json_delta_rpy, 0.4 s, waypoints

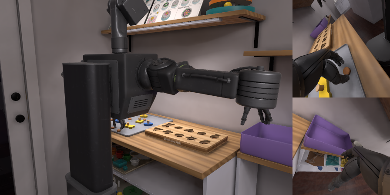R 402 -399 218, 0 1 -100, 85 -52 0, 81, tips 13 -10 103, 18 89 104, 3 90 105, -11 90 102, -24 88 86. L 353 410 34, -1 0 -100, -27 96 0, 35, tips 13 -16 104, 20 -63 106, 6 -63 105, -9 -34 55, -18 -33 50. Base. Camera -526 -718 480, 70 69 -18, 70 -71 -1

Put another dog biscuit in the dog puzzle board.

{"right": {"position": {"x": 0.0, "y": -1.0, "z": -0.5}}, "left": {"position": {"x": 0.1, "y": 0.4, "z": -17.5}, "rotation": {"roll": 0.1, "pitch": -0.1, "yaw": 0.0}, "grip": 0.25, "thumb": {"thumb_x": 0.1, "thumb_y": -8.0, "thumb_z": 0.0}, "index": {"index_x": 0.0, "index_y": 8.1, "index_z": 0.0}, "middle": {"middle_x": 0.0, "middle_y": 8.7, "middle_z": 0.0}, "ring": {"ring_x": -0.1, "ring_y": 0.0, "ring_z": 0.1}, "little": {"little_x": -0.1, "little_y": 0.6, "little_z": -0.8}}, "base": {"forward": -0.5, "left": 0.3, "turn_left": 0.0}}
